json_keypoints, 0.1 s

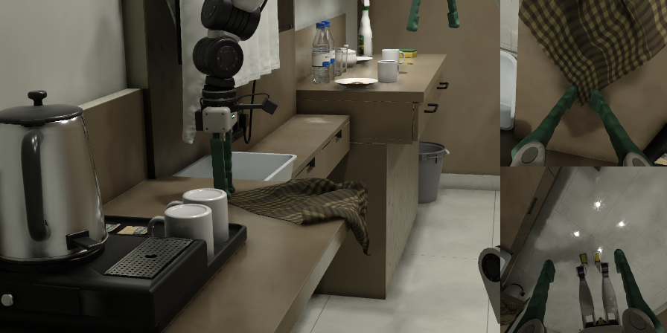R 512 23 1010, 0 0 -100, 0 -100 0, 124. L 180 805 767, 0 0 -100, -80 60 0, 30. Camera -1189 1466 1182, 86 -45 -24, -47 -88 -3
{"right": {"points": [512.0, 22.9, 1130.3, 512.0, 95.0, 1010.3, 512.1, -49.0, 1010.3]}, "left": {"points": [180.1, 804.8, 886.6, 159.8, 819.9, 766.7, 199.9, 789.5, 766.6]}}

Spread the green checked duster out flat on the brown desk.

{"right": {"points": [512.1, 23.1, 1130.2, 512.2, 95.1, 1010.2, 512.3, -48.9, 1010.2]}, "left": {"points": [179.9, 804.7, 886.1, 162.9, 817.3, 766.1, 196.6, 791.7, 766.1]}}
